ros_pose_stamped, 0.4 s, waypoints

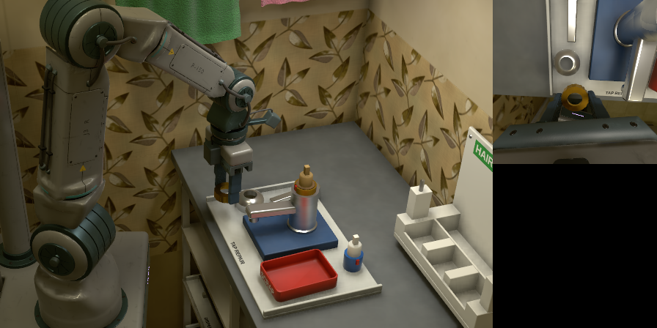R 327 198 914, -1 0 -100, 41 -91 -1, 48. Camera 268 -1086 1853, 6 82 -56, 100 -5 3
pose: {position: {x: 0.3266, y: 0.1984, z: 0.9143}, orientation: {x: -0.978, y: -0.209, z: 0.005, w: 0.003}}
gripper: {position: 0.0477}

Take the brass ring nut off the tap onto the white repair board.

pose: {position: {x: 0.3256, y: 0.1984, z: 0.8649}, orientation: {x: -0.990, y: -0.138, z: 0.005, w: 0.002}}
gripper: {position: 0.0378}
